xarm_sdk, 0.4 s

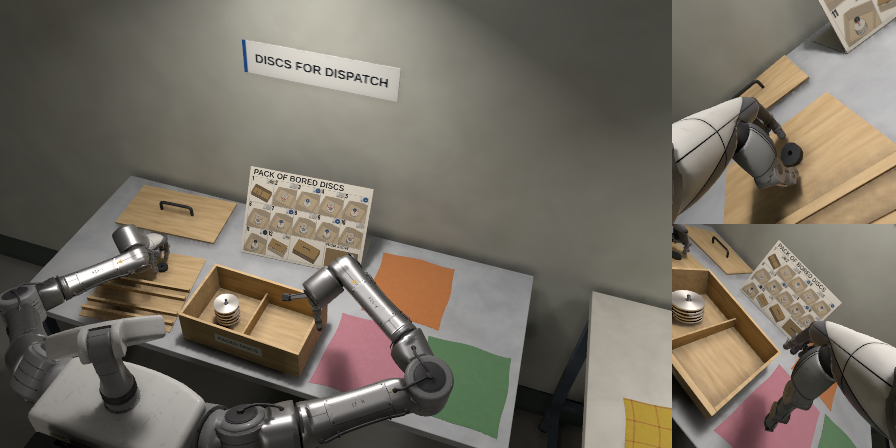R 576 -210 233, 0 0 -100, 95 30 0, 104, tips 9 -10 133, 25 112 135, 6 113 135, -11 113 131. L 729 397 37, 0 0 -100, -100 -8 0, 33, tips 13 -16 134, 16 -85 136, 6 -47 80, -11 -43 71. Base. Camera -433 -581 1539, 70 23 -68, 33 -95 2
right.set_servo_cartesian([575.5, -209.7, 232.6, -180.0, 0.1, 107.4])
right.set_gripper_position(850)
right.move_thumb(8.8, -10.0, 133.1)
right.move_index(24.9, 112.2, 134.9)
right.move_middle(6.5, 112.7, 135.3)
right.move_ring(-11.4, 113.1, 131.3)
left.set_servo_cartesian([729.4, 397.0, 37.0, 179.9, 0.2, -85.5])
left.set_gripper_position(272)
left.move_thumb(13.0, -16.5, 133.7)
left.move_index(16.4, -84.5, 135.5)
left.move_middle(6.4, -47.1, 80.2)
left.move_ring(-10.6, -43.3, 71.2)
base.move(0.0, 0.0, 0.0)

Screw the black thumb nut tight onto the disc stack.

right.set_servo_cartesian([575.5, -209.8, 232.6, -180.0, 0.1, 107.4])
left.set_servo_cartesian([731.1, 396.8, 24.7, 179.9, 0.2, -86.0])
left.move_thumb(13.0, -15.9, 134.3)
left.move_index(15.8, -84.7, 135.5)
left.move_middle(6.4, -46.9, 80.4)
left.move_ring(-10.6, -43.3, 71.8)
base.move(-0.1, 0.1, 0.0)
